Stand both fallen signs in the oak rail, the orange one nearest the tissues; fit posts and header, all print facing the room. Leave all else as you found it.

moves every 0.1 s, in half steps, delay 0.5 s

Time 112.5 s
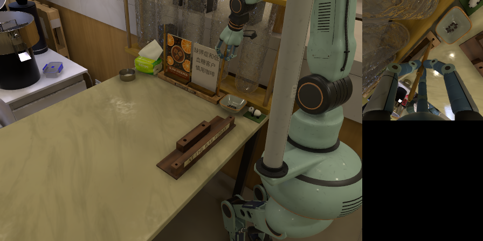C538 R549627527491596527456521413006t500488645i509505646m490505645e592515451

hold
hold
R500500500497500500500t499516491i482490487m520489486
R500498503496500498500
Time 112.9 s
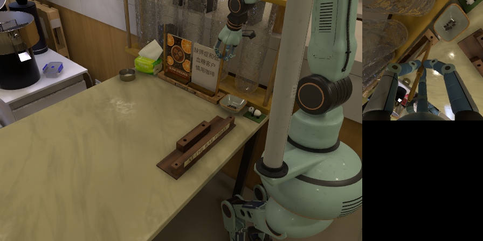C538 R547626524491596528456521413006t500488645i509505646m490505645e593514449

R499498506495500496500
R499498506495500496500
R498500504493500498500
R498500504t499516491
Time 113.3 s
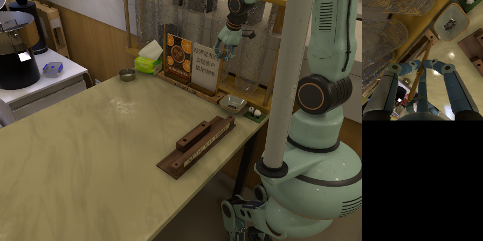C538 R547626524491596527456521413006t500488645i509505646m490505645e593514449

R500498503497500500500t499516491
Rt499516491
R500500500t499516491
Rt499516491
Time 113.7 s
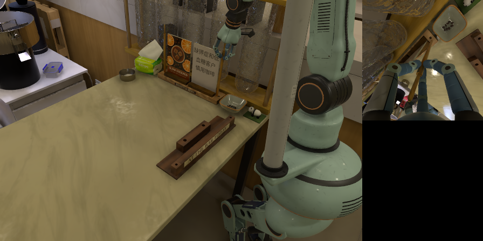C538 R547626525493597524456518412006t500488645i509505645m490505645e592515451

Rt499516491m520488487
Rt499516491
R501500502t499516491
R505502504t499516491m520488486
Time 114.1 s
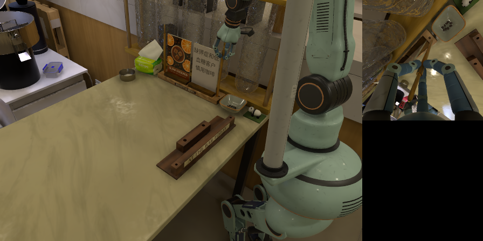C538 R547626525494597522456517412006t500488645i509505645m490505645e591515452

R508502507t499516491
R506502508t499516491
R506504508t499516491
R508504507t499516491
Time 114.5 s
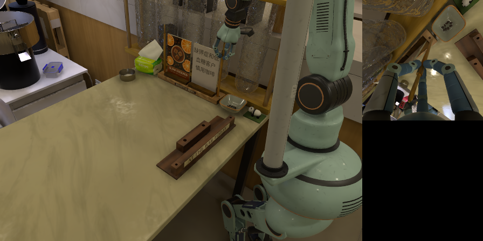C538 R547626526494597522456517412006t500488645i509505645m490505645e591515452

R508502507t498516491
R505502506t498516491
R504502505t498516491
R501502502t498516491
